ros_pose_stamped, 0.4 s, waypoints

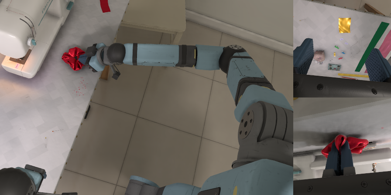R 572 -547 780, 71 0 -70, 0 100 0, 3. L 510 -26 1050, 0 0 -100, 0 100 0, 94. Camera 363 -24 1775, -6 -41 -91, -95 -26 18
right_pose: {position: {x: 0.5721, y: -0.5470, z: 0.7799}, orientation: {x: 0.002, y: 0.923, z: 0.000, w: 0.385}}
right_gripper: {position: 0.0029}
left_pose: {position: {x: 0.5104, y: -0.0262, z: 1.0502}, orientation: {x: 0.000, y: 1.000, z: 0.000, w: 0.000}}
left_gripper: {position: 0.0940}

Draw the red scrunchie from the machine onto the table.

right_pose: {position: {x: 0.5722, y: -0.5469, z: 0.7800}, orientation: {x: 0.002, y: 0.923, z: 0.000, w: 0.384}}
right_gripper: {position: 0.0395}
left_pose: {position: {x: 0.5105, y: -0.0263, z: 1.0502}, orientation: {x: 0.000, y: 1.000, z: 0.000, w: 0.000}}
